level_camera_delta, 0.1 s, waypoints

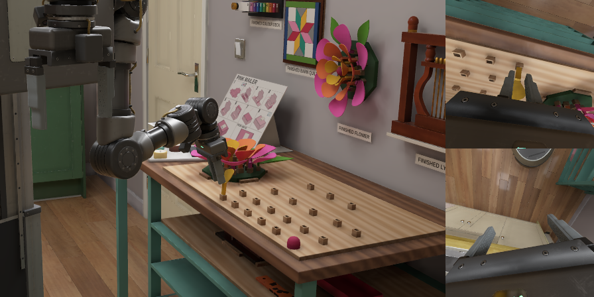R -206 172 907, 0 100 0, 59 0 81, 110. L 1 514 1796, 25 96 13, -45 0 90, 22. Base. Camera 1432, 1 23 97, 100 -2 0

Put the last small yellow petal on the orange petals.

R500500500 L504509501500500500500 B501500500
